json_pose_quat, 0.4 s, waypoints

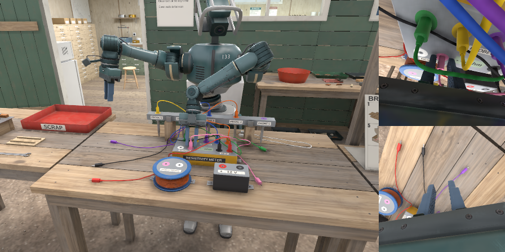R 469 -401 256, 12 -12 -99, -71 -71 0, 26. L 487 -60 80, 51 0 -86, -1 100 0, 22. Base. Camera 1358 61 539, -91 -13 -40, -15 99 0
{"right": {"position": [0.469, -0.401, 0.256], "rotation": [0.031, 0.920, -0.383, 0.078], "gripper": 0.026}, "left": {"position": [0.487, -0.060, 0.080], "rotation": [0.265, -0.003, 0.964, 0.000], "gripper": 0.022}, "base": [0.000, 0.000, 0.000]}

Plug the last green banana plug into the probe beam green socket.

{"right": {"position": [0.469, -0.398, 0.255]}, "left": {"position": [0.486, -0.060, 0.084], "rotation": [0.264, -0.005, 0.965, 0.001], "gripper": 0.026}}
